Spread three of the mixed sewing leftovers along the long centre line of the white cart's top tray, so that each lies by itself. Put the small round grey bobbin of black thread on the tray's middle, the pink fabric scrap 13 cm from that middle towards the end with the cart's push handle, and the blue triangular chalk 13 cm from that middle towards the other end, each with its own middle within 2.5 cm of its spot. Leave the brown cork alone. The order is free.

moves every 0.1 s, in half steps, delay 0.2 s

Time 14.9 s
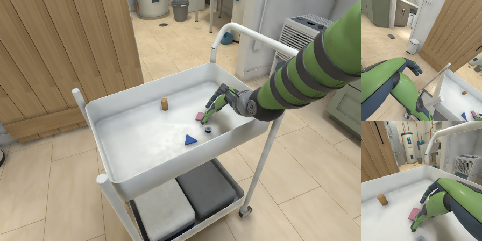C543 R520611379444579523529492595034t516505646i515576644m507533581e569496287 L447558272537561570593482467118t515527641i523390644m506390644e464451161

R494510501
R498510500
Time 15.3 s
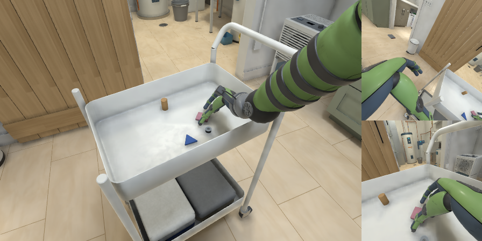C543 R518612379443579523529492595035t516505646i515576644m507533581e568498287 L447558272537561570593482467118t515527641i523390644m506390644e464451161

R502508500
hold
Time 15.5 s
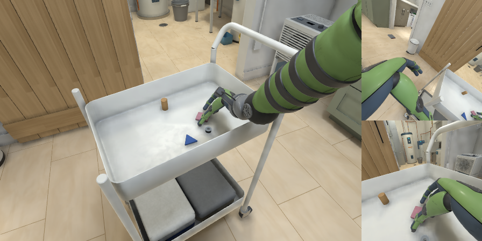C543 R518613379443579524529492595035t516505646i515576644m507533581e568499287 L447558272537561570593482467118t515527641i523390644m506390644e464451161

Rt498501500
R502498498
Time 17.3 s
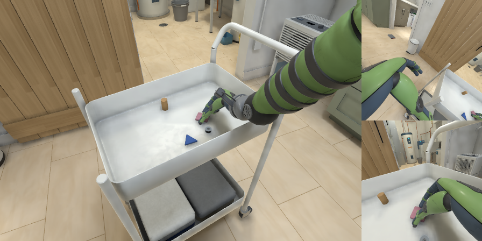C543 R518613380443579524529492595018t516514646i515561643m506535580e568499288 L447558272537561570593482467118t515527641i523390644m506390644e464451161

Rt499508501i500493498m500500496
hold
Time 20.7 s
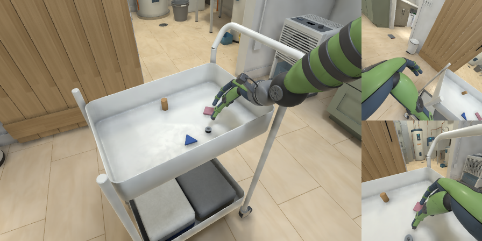C543 R527606376441580510511496599027t516511646i516571643m506534575e589492292 L447558272537561570593482467118t515527641i523390644m506390644e464451161

R506508452494476501500m500500503
R506510464496484501500
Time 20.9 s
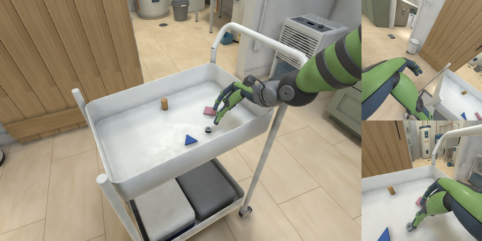C543 R527605371441581502501498600027t516511647i516571643m506534576e597491293 L447558272537561570593482467118t515527641i523390644m506390644e464451161

R504508477498490500500
R502504486m501500502
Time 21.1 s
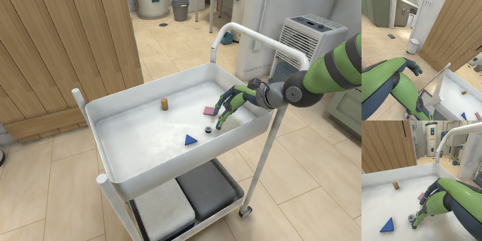C543 R528606367441581497494499600027t516511647i516571643m506535577e604492294 L447558272537561570593482467118t515527641i523390644m506390644e464451161

hold
hold
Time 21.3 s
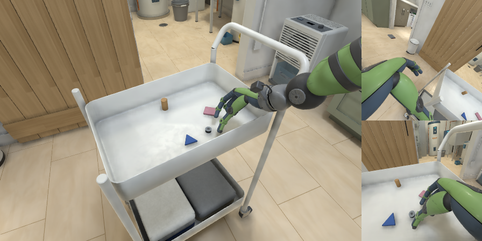C543 R528607365441581495492500600027t516511647i516571643m506535578e606492295 L447558272537561570593482467118t515527641i523390644m506390644e464451161

hold
Rm500499502
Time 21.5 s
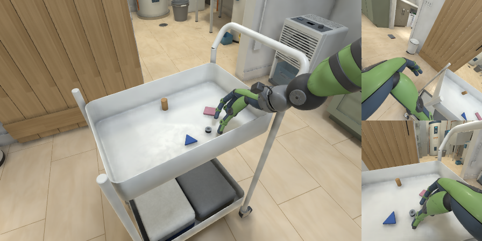C543 R528607364441581495491500600027t516511647i516571643m507535578e607493295 L447558272537561570593482467118t515527641i523390644m506390644e464451161

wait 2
R494502499t499504500i500497500m500499502
R486506500500498500500t499503500m500499501
R474514500t499501500i500499501m500499502
R468518501t499501500i500499500
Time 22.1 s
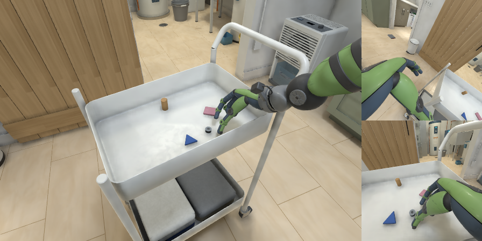C543 R528607364441581495491500600026t516511647i516570643m506535579e607493295 L447558272537561570593482467118t515527641i523390644m506390644e464451161

R468524501t499504500i500497499m500499499
R474524500t499500500i500498500m500499502
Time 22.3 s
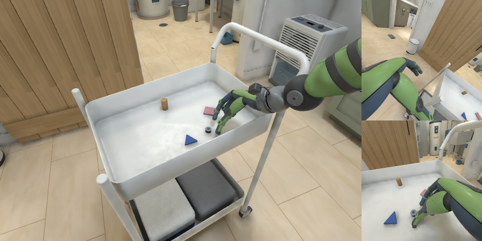C543 R526608364441581494490500600024t517512647i516568644m506535579e606494296 L447558272537561570593482467118t515527641i523390644m506390644e464451161

R484520501500500502500t499503500i500497499m500499500
R492514499t498501500i499501501m500499503
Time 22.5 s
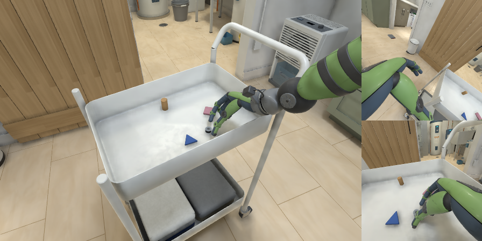C543 R523610364441581494490500600024t517512647i516568644m506534579e603495296 L447558272537561570593482467118t515527641i523390644m506390644e464451161

Rt499504500i500498499m501499501
R500502500t499501500i500502501m501499502
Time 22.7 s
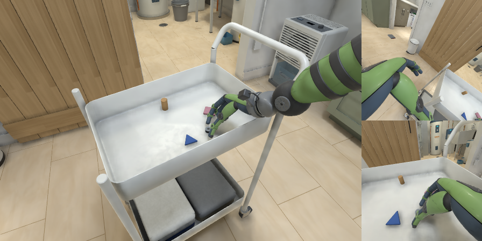C543 R522613364441581494490500599023t517512647i516566644m506534579e601497297 L447558272537561570593482467118t515527641i523390644m506390644e464451161

Rt499501500i500501500
Rm500499502
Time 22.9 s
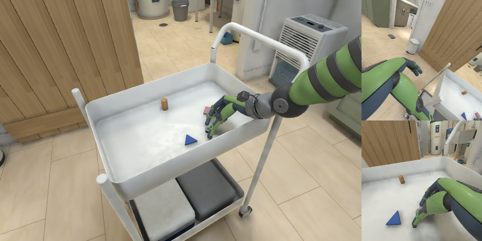C543 R521613365441580494490500599022t516513647i515566644m506535579e601498298 L447558272537561570593482467118t515527641i523390644m506390644e464451161

Rt498501500
hold
Rt498505500i500495500
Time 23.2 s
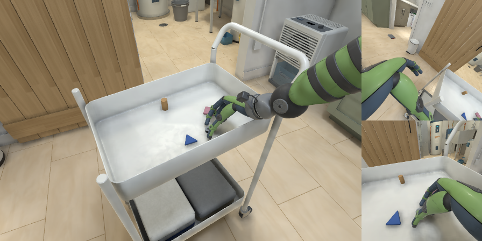C543 R521614365440580494490500599022t517513647i515567644m506535579e601498298 L447558272537561570593482467118t515527641i523390644m506390644e464451161

Rt498511500i500489500
Rt498512500i500488500
Rt498512500i500489500
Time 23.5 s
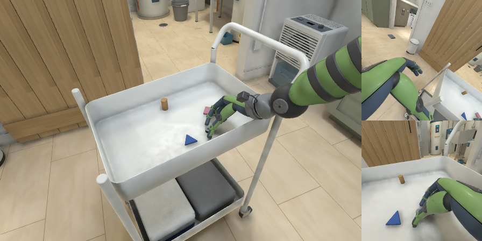C543 R521614365441580494490500599020t517515647i515565644m506535579e601498298 L447558272537561570593482467118t515527641i523390644m506390644e464451161

Rt499510499i500495500
Rt499501500i500498499
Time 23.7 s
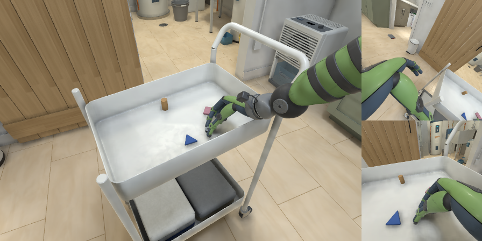C543 R521614365441580494490500599009t516522647i515557644m506535579e601498298 L447558272537561570593482467118t515527641i523390644m506390644e464451161

Rt499505500i501494497m500499499
Rt499508501i501488495m500500496
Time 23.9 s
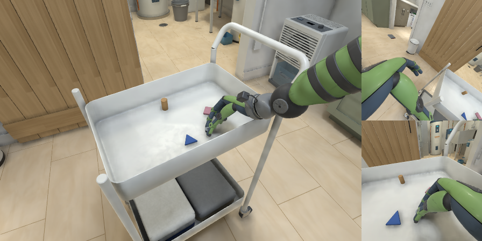C543 R521613365440580494490500600006t516524647i515556645m506535580e601498298 L447558272537561570593482467118t515527641i523390644m506390644e464451161

Rt499512500i501488495
Rt499513500m500500496
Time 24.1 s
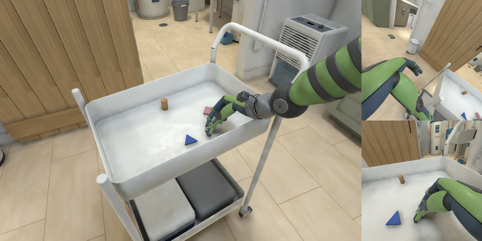C543 R521614365441580494490500599006t516523647i515555644m506534579e601498298 L447558272537561570593482467118t515527641i523390644m506390644e464451161

Rm501500496
hold
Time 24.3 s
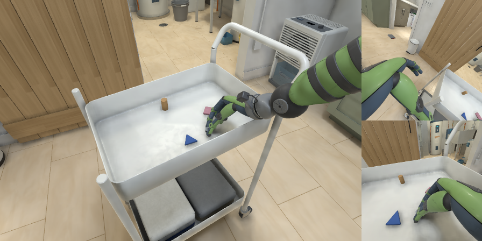C543 R521613365441580494490500599005t516524647i515554643m506535578e601498298 L447558272537561570593482467118t515527641i523390644m506390644e464451161

Rm501500496
hold
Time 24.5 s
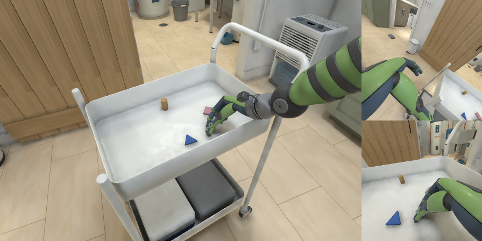C543 R521613365440580494490500599005t516524647i515554643m506535577e601498298 L447558272537561570593482467118t515527641i523390644m506390644e464451161

hold
R498490498
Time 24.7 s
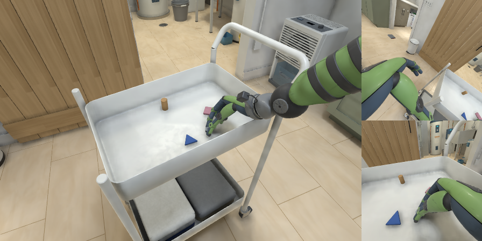C543 R521613365441580494490500599005t517524647i515554643m507535576e601498298 L447558272537561570593482467118t515527641i523390644m506390644e464451161

R494482501
R479468506
R462460513
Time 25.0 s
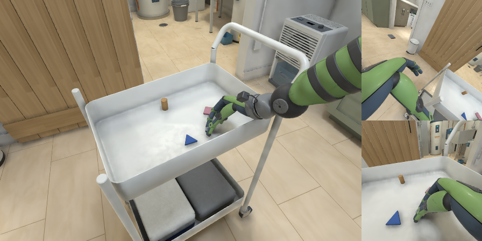C543 R521613365441580494490500600005t517524647i515554643m507535576e601498298 L447558272537561570593482467118t515527641i523390644m506390644e464451161

R435464521
R418474528
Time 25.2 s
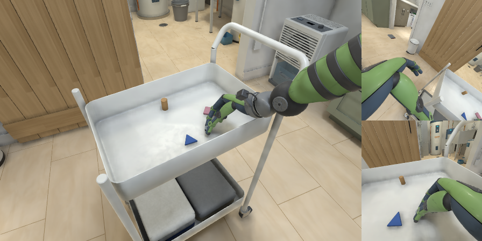C543 R520612365441580494490500600005t517524647i515554643m507535576e601497297 L447558272537561570593482467118t515527641i523390644m506390644e464451161

R412494529
R418510528
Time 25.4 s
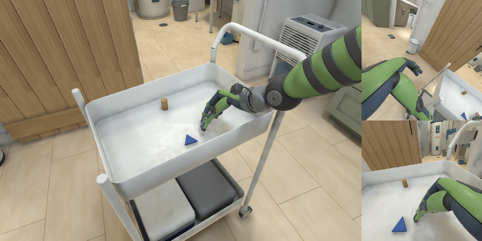C543 R516608366440580494490500599005t517524647i515554643m507535576e598496296 L447558272537561570593482467118t515527641i523390644m506390644e464451161

R435524521
R452530514
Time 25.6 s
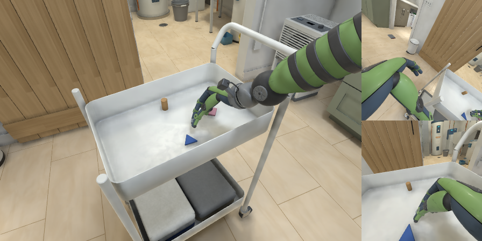C543 R508607369441580494490500599005t517524647i515554643m507535576e593498296 L447558272537561570593482467118t515527641i523390644m506390644e464451161

R471528509
R485522505
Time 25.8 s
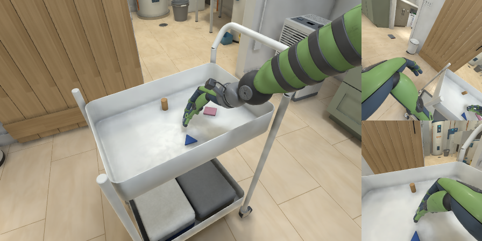C543 R502609371441580493490501599005t517524647i515554643m507535576e588502297 L447558272537561570593482467118t515527641i523390644m506390644e464451161

R494514501
hold
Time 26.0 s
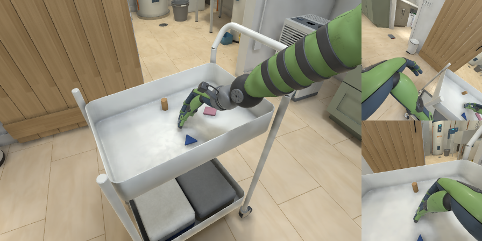C543 R499612372441580494490500599005t517524647i515554643m507535576e585505298 L447558272537561570593482467118t515527641i523390644m506390644e464451161

hold
hold
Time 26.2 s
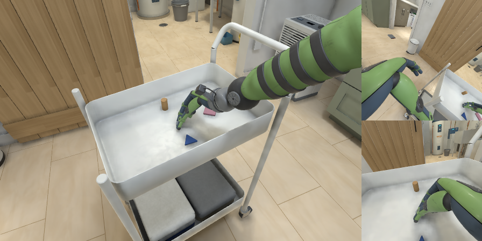C543 R498613372441580494490500599005t517524647i515554643m507535576e584507298 L447558272537561570593482467118t515527641i523390644m506390644e464451161

hold
hold
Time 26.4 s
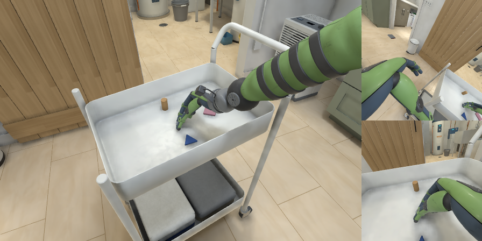C543 R498614372440580494490500599005t517524647i515554643m507535576e584507298 L447558271537561570593482467118t515527641i523390644m506390644e464451161

R502496498t499506500i501495498m500500498
R502494498t500499500i500499500m500500499
Ri500501500m500500499
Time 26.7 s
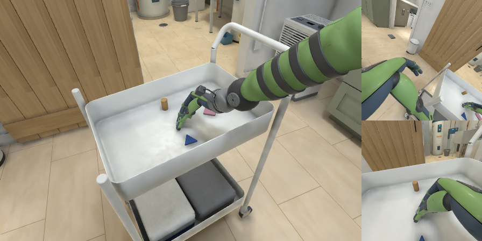C543 R498614372440580494490500599005t517524647i515554643m507535576e583507298 L447558272537561570593482467118t515527641i523390644m506390644e464451161

R502492500t500498500i500501500m500500499
R504486497t499498500i500502499m500500499
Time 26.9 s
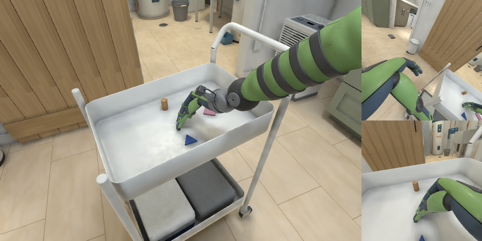C543 R498613372441580494490500600007t517523647i515555644m506535576e584507298 L447558272537561570593482467118t515527641i523390644m506390644e464451161

R507476493i500501500
R518464477502502498500i500501500
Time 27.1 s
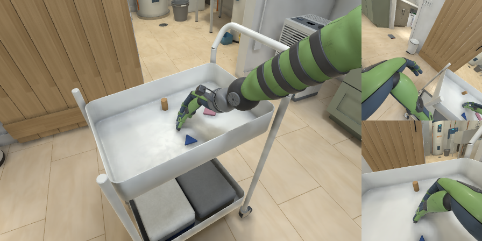C543 R498613372441580494490500600008t517522647i515556644m506535576e584507298 L447558272537561570593482467118t515527641i523390644m506390644e464451161

R532458460501506496500t499500500i500502500m500499501
R548468437503510495500t498500500i500502500m500500502e475416447
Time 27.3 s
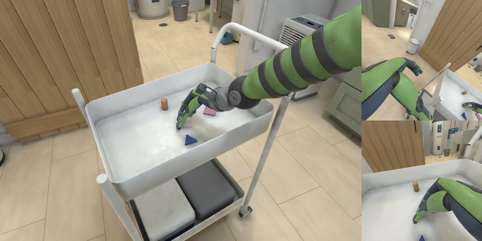C543 R498611371441580494490500600010t517521647i515557643m506535576e584505297 L447558272537561570593482467118t515527641i523390644m506390644e464451161

R558484425503512493500m500500502e468420442
R559502427503510493500i500502501m500500502e469438450
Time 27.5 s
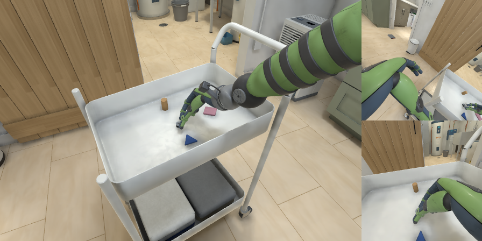C543 R501608368441581495492500600010t517521647i515558643m506535577e584500295 L447558272537561570593482467118t515527641i523390644m506390644e464451161

R551510439501508496500
R535514458501506496500m500499502
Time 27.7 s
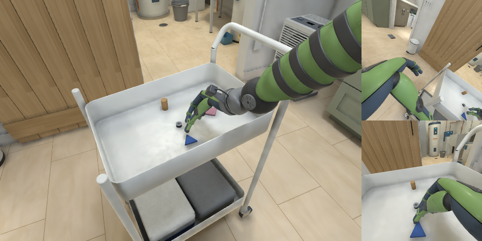C543 R506607362442582498495499600010t517521647i515559643m506535578e581493290 L447558271537561570593482467118t515527641i523390644m506390644e464451161

R524512472
R511508484
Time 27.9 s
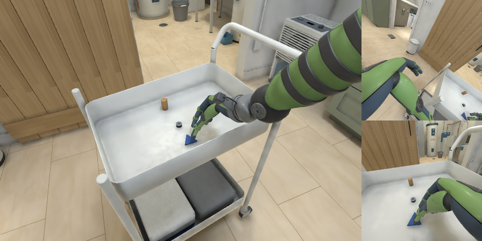C543 R510608358443582500498498600011t516521647i515561644m506535578e579489287 L447558272537561570593482467118t515527641i523390644m506390644e464451161

R507504491m501499502
hold
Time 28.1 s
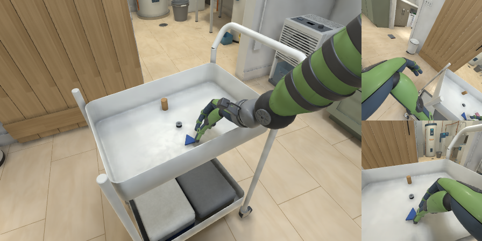C543 R512609356444583501499498600011t516521647i515561644m506534579e578488285 L447558272537561570593482467118t515527641i523390644m506390644e464451161

hold
Rt498500499m500500502
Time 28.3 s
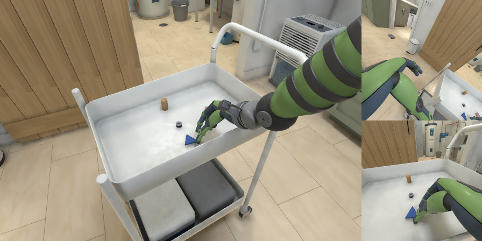C543 R512610355444583501499498600011t517521647i515561644m506534579e578488285 L447558272537561570593482467118t515527641i523390644m506390644e464451161

Rt498500499
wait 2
R498504500500500502500t499499499m500500502
R496510501
R490518500501498506500
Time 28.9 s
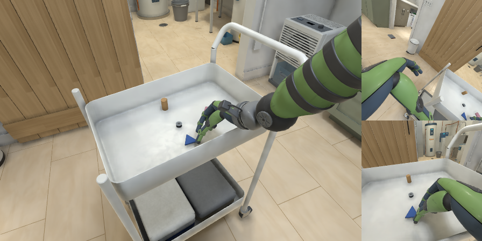C543 R512610355444583501499498600010t517522647i515561644m506534580e578488285 L447558272537561570593482467118t515527641i523390644m506390644e464451161

R484520501499496508500
R476516500
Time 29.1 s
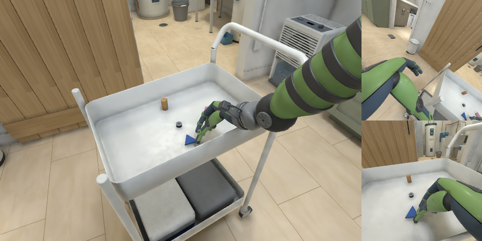C543 R512610355444583501499498600010t517523647i515561644m506534580e578488286 L447558272537561570593482467118t515527641i523390644m506390644e464451161

R472510503
R464502500500498502500
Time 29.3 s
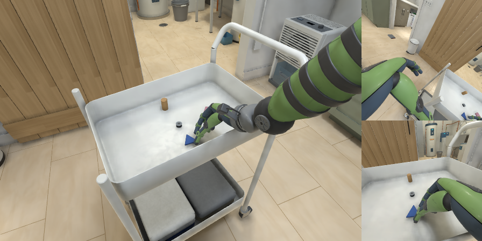C543 R511612355443582500498498600009t517523647i515561644m506535581e578490287 L447558272537561570593482467118t515527641i523390644m506390644e464451161

R460500501500498502500t499498498m500499502
R451498500500496502500
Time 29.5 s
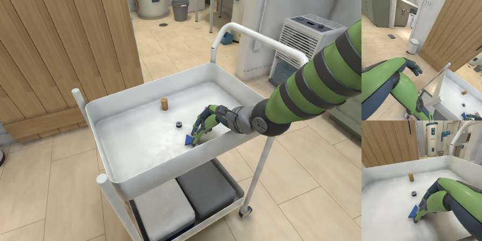C543 R508613355441581500497498600009t517523647i515561644m506535581e578492288 L447558272537561570593482467118t515527641i523390644m506390644e464451161

R443498501501496504500t499497498
R431500499501496506500
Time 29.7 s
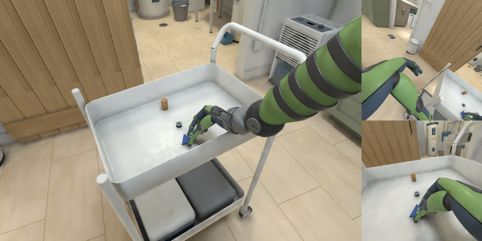C543 R505614355441581499496498600009t517524647i515561644m506534581e576493288 L447558272537561570593482467118t515527641i523390644m506390644e464451161

R423500501501496508500
R417500500499496508500t498493498
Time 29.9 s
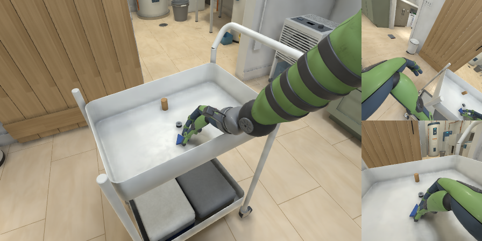C543 R501613355440580499495498600006t517526646i515561644m506534582e574495288 L447558272537561570593482467118t515527641i523390644m506390644e464451161

R415500500499496508500t497492498i500499499m499500501
R418498497499498508500
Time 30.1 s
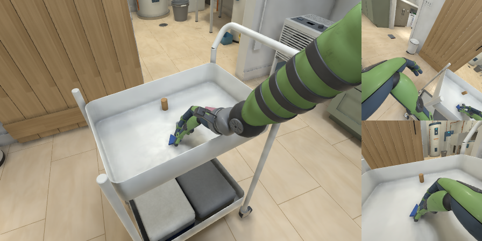C543 R494614355439579498494498600006t517526646i515561644m506534582e572497288 L447558272537561570593482467118t515527641i523390644m506390644e464451161

R425498498499500508500t498495498
R439498498t500496498
